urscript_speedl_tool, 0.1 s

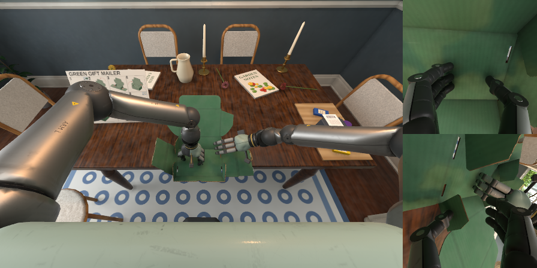R 98 656 379, -81 57 11, -55 -68 -49, 62, tips 0 -42 145, 23 38 147, 0 38 147, -23 38 147. L -51 716 344, -4 100 0, -100 -4 3, 60, tips 0 39 145, 23 -38 146, 0 -38 147, -23 -38 147. Base. Head 0 55. Camera 1498, 0 82 57, 100 0 0

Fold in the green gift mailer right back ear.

speedl(in_tool([-0.089, -0.001, 0.188, 0.23, -0.25, 0.48]), a=5) # right
rq_move(134) # right
set_thumb([0.000, 0.000, 0.000]) # right
set_index([0.000, 0.000, 0.000]) # right
set_middle([0.000, 0.000, 0.000]) # right
set_ring([0.000, 0.000, 0.000]) # right
speedl(in_tool([0.000, 0.000, 0.000, 0.00, 0.00, 0.00]), a=5) # left
rq_move(123) # left
set_thumb([0.000, 0.000, 0.000]) # left
set_index([0.000, 0.000, 0.000]) # left
set_middle([0.000, 0.000, 0.000]) # left
set_ring([0.000, 0.000, 0.000]) # left
set_base([0.000, 0.000, 0.00])
set_head([0.00, 0.00])
